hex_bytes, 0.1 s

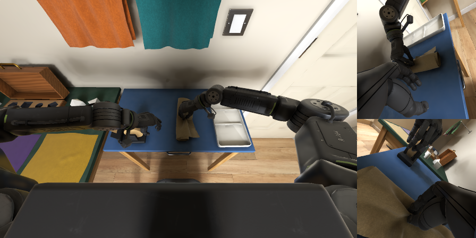R 26 512 327, -14 99 0, -99 -14 4, 0, tips 12 28 105, 20 39 105, 7 41 105, -8 34 51, -18 34 46. L -109 451 222, 0 100 0, -82 0 -57, 30, tips 13 -18 104, 20 -61 105, 5 -60 105, -9 -34 55, -18 -32 50. Base. Head 0 58. Camera 1338, 0 85 53, 100 0 0

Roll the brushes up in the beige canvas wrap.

7FF7FD7EA800800800FFF80780D7FA8008008008008008008017FF7F07FE8087F4800800800800800800A16800800800800800800800800800800800800800800800800800800800800
